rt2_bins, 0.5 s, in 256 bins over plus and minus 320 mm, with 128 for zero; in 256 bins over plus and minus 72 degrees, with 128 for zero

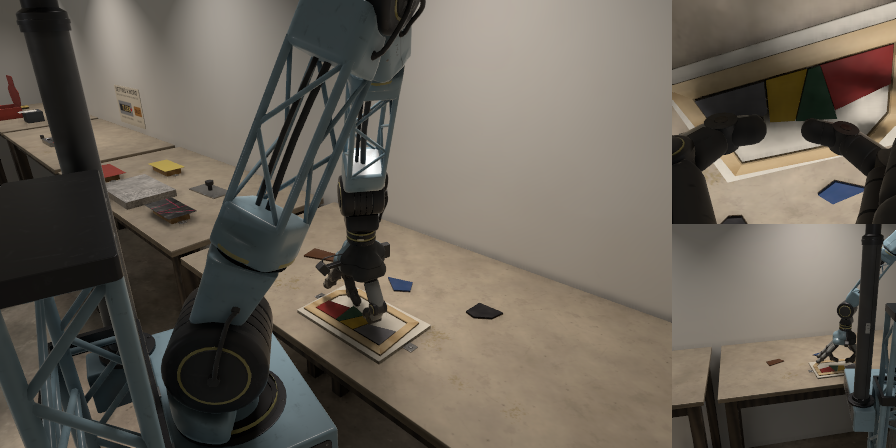R 410 216 44, 3 5 -100, 5 100 5, 30, tips 0 -28 158, 30 118 163, 0 26 160, -30 117 164. Base. Camera -39 -551 641, 42 82 -40, 88 -47 -3

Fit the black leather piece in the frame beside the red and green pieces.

0 164 111 144 134 103 134 169 128 124 129 128 129 127 128 132 129 128 128 128 128 128 128
